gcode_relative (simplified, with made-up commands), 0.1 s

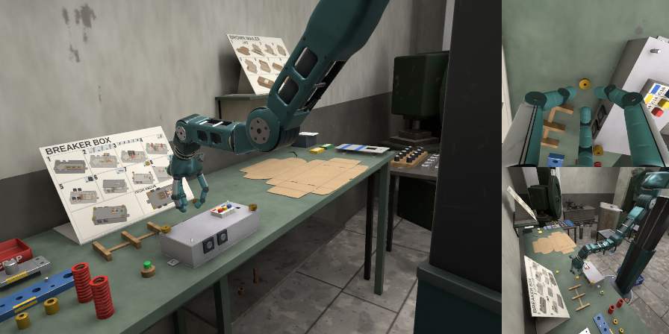R 612 101 76, 1 0 -100, -100 1 -1, 34, tips 0 -25 152, 22 12 152, -22 13 152. Base. Camera -240 487 433, 78 -57 -27, -60 -80 -6

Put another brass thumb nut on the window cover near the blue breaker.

G91 G1 X0.0 Y0.1 Z-12.0 A-0.2 B0.4 C0.0 S33.9
